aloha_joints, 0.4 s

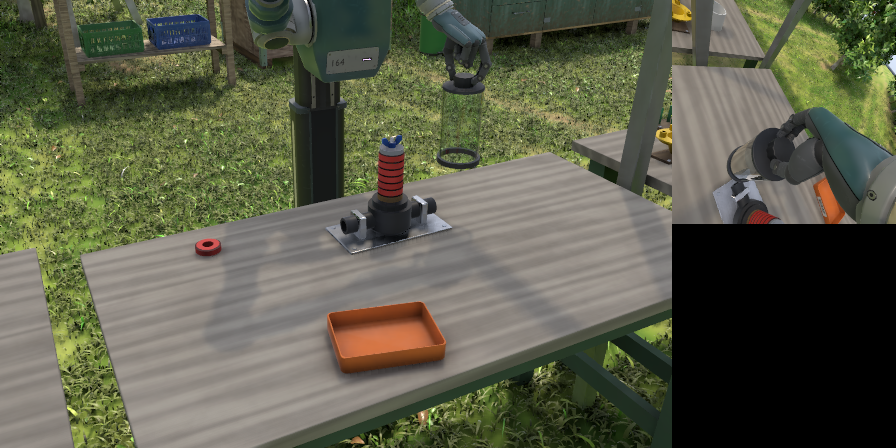R joints 129 15 -103 118 -93 54 -109, 393 155 339, 0 1 -100, 77 64 0, 33, tips 16 24 124, 24 71 125, 6 73 125, -10 43 56, -22 42 51. Torso joints 674. Base. Camera 1605 -613 738, -82 32 -47, 37 93 -1
[2.250, 0.257, -1.796, 2.063, -1.629, 0.948, -1.895, 0.35, 0.016, 0.024, 0.124, 0.024, 0.071, 0.125, 0.006, 0.073, 0.125, -0.010, 0.043, 0.056, -0.022, 0.042, 0.051, 0.674, 0.000, 0.000, 0.000]

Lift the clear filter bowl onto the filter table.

[2.110, 0.050, -1.890, 1.987, -1.885, 0.913, -1.680, 0.19, 0.018, 0.051, 0.115, 0.023, 0.059, 0.122, 0.006, 0.059, 0.121, -0.011, 0.044, 0.055, -0.021, 0.042, 0.051, 0.674, 0.000, 0.000, 0.000]
